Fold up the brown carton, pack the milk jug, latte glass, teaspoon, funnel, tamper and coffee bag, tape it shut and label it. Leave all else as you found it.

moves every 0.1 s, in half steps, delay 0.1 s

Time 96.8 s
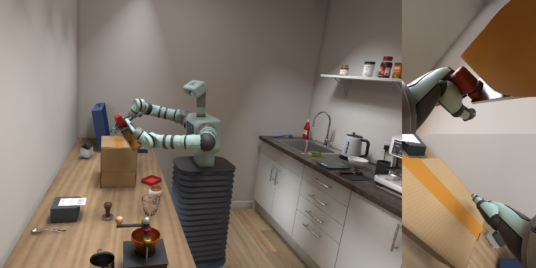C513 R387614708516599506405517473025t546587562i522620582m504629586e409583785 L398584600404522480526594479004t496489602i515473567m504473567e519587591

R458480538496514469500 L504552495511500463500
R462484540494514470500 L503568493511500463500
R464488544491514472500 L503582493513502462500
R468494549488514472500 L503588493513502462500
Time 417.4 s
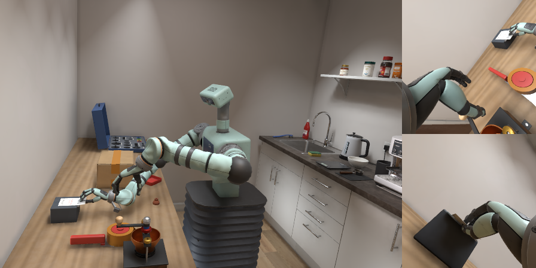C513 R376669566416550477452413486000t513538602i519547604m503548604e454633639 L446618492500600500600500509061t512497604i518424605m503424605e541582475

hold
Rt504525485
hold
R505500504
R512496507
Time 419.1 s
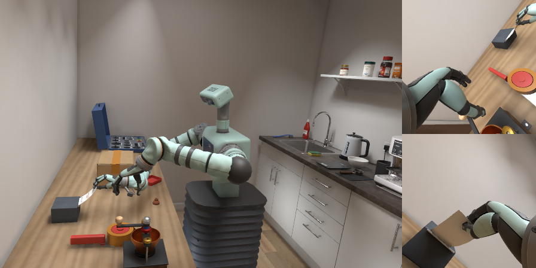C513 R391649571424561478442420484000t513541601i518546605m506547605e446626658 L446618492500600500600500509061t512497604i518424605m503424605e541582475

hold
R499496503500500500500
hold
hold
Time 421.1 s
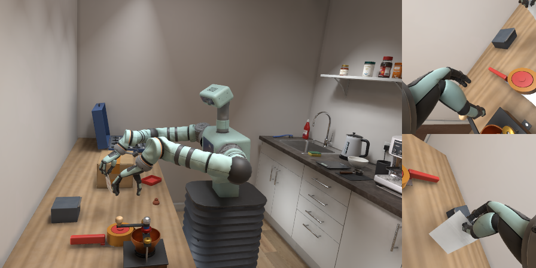C513 R401636577489599508426497432000t512539602i518546605m501545604e439604662 L446618492500600500600500509061t512497604i518424605m503424605e541582475

R513482513494470480500t504520489m501489494
R516482513492468481500
R516482513489468483500
R515482514485468486500
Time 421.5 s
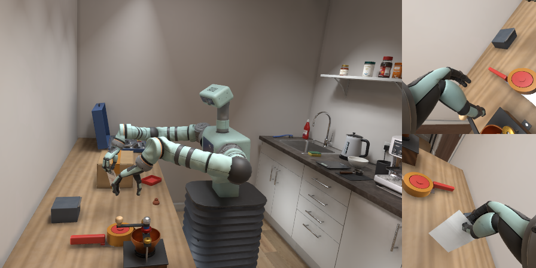C513 R405632580505600502447505415000t513539602i518546605m503546604e439604667 L446618492500600500600500509061t512497604i518424605m503424605e541582475

R515482514483470490500
R516484516480470492500
R516484516478472493500
R515484514477472494500
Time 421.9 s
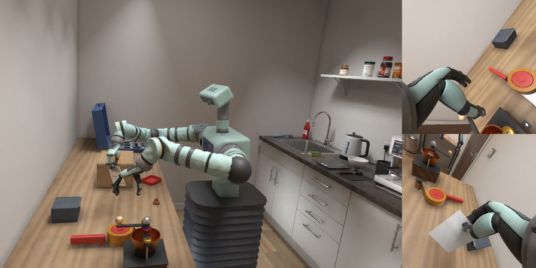C513 R409629582514599490469495405000t513539602i518546605m503546604e440609672 L446618492500600500600500509061t512497604i518424605m503424605e541582475

R516484513473474496500
R516484513472476498500
R515484514471476500500
R516486516470478501500
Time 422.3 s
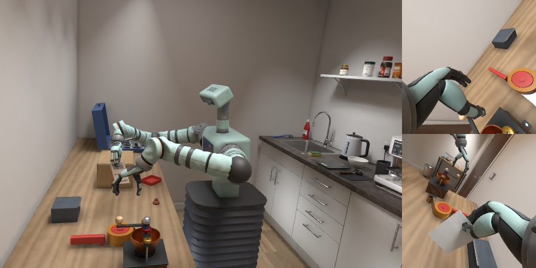C513 R412626584519595476485478403000t513539602i518546605m503546604e442614674 L446618492500600500600500509061t512497604i518424605m503424605e541582475

R517486515468482503500
R516486513467484505500t503519490i498478487m501489493
R516486513466484507500
R516486513466486507500
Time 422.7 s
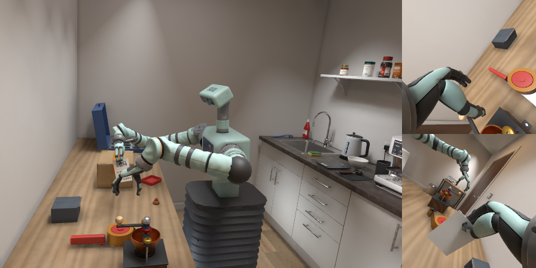C513 R415622586521586454502452412000t513539602i518546605m502546604e447626678 L446618492500600500600500509061t512497604i518424605m503424605e541582475

R515486514467488508500
R516486513465490509500
R516488513464494510500
R515490511468496510500
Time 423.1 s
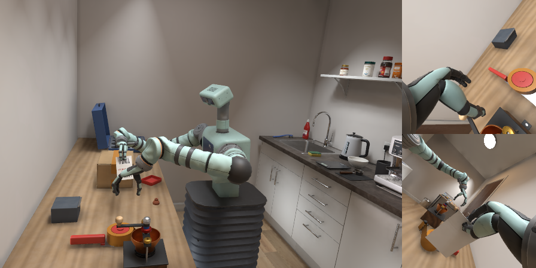C513 R418619588521572434513431429000t513539602i518546605m501546604e452636678 L446618492500600500600500509061t512497604i518424605m503424605e541582475

R510492508480498506500
hold
hold
hold
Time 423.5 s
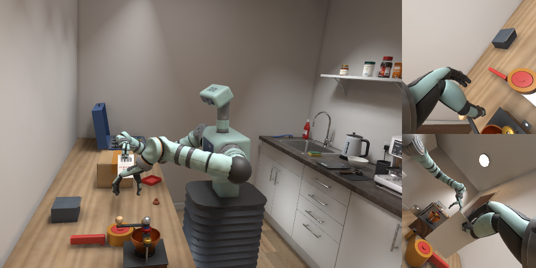C513 R420618589519564426516423438000t513539602i518546605m501546604e455640677 L446618492500600500600500509061t512497604i518424605m503424605e541582475

B500498500
B500492500
B500483500
B500474500
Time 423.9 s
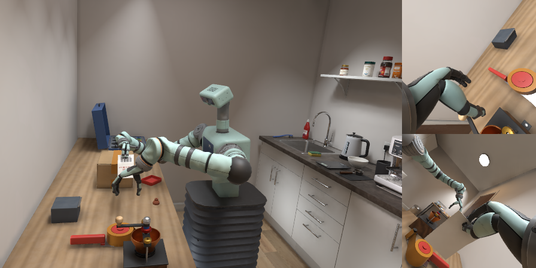C513 R419618590519565426516424438000t513539602i518546605m501546604e454639681 L446619493500600500600500509061t512497604i518424605m503424605e540582478

B500465501
B500457501
Rt502519490 B500450500
B500445500
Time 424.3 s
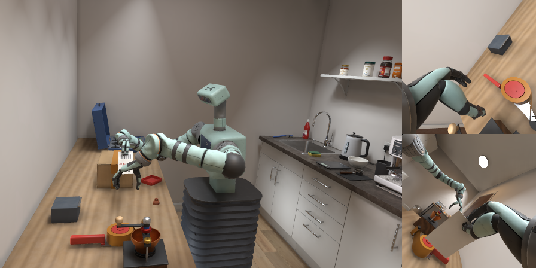C513 R415618607519564426516423438000t513539602i518546605m501546604e449639699 L441618511500600500600500509061t512497604i518424605m503424605e535582496

B499441501
B499437501
B500434500
B500433500
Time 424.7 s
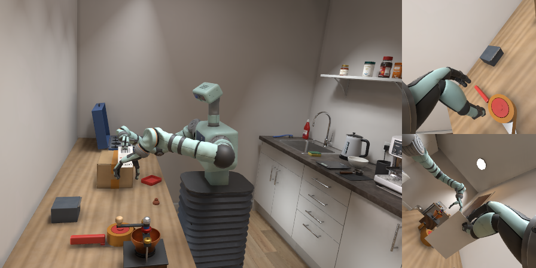C513 R408618633519564426516423438000t512539602i518546605m501546604e442639726 L435619536500600500600500509061t512497604i518424605m503424605e528582523

B500433500
B500434501
B500437501
Rt502518491i498477486m503489493 B500441500
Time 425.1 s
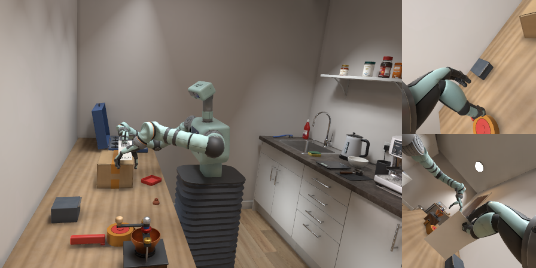C513 R401618659520564426516423438000t512539602i518546605m501546604e436639747 L428618562500600500600500509061t512497604i518424605m503424605e523582545

B500445500
B499451500
B499457500
B500465500
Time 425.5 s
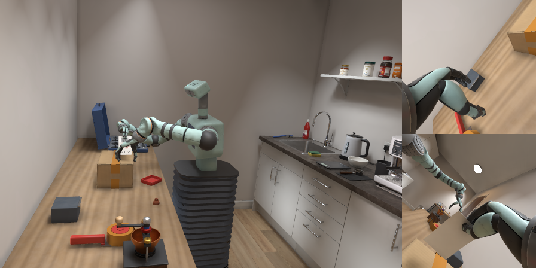C513 R394618683520564426516423438000t512539602i518545604m503546604e429639771 L422618587500600500600500509061t512497604i518424605m503424605e516582569

B500473501
B500482501
B500492500
R505496494
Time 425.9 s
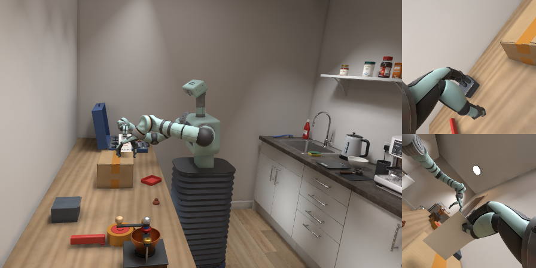C513 R391618696520564426517423438000t512539602i518545604m503546604e426639783 L418618599500600499600500509061t512497604i518424605m503424605e513582582

hold
hold
hold
hold
